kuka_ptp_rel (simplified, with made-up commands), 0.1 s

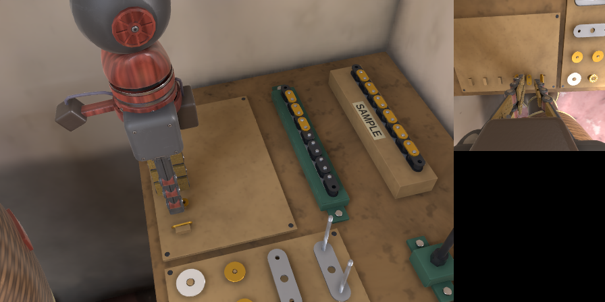R joints 14 10 46 114 1 9 11, 382 -84 806, 1 0 -100, -43 -90 0, 23. Torso joints 246. Base. Camera 249 -407 1281, 37 53 -76, 78 -62 -6

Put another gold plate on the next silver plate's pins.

PTP_REL {A1 0.04, A2 0.60, A3 0.30, A4 -0.38, A5 -0.13, A6 -0.45, A7 0.69}
